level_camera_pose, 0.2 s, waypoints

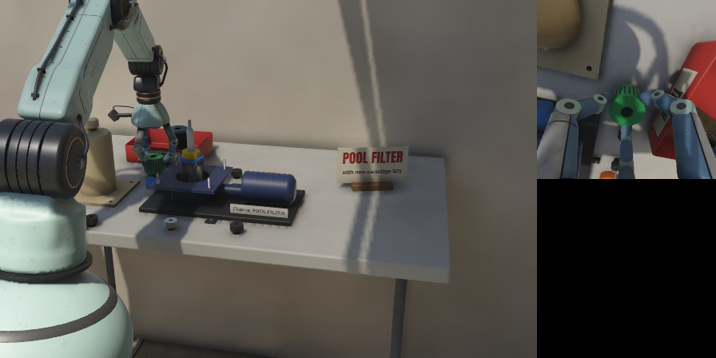R -297 581 1567, 0 100 0, 46 0 89, 43, tips 0 -29 146, 26 15 146, -26 15 146. Base. Camera 1389, 0 38 93, 100 1 0
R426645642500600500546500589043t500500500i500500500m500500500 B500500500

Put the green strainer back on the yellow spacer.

R427637641500600500551500586029t500512496i484491494m516491493
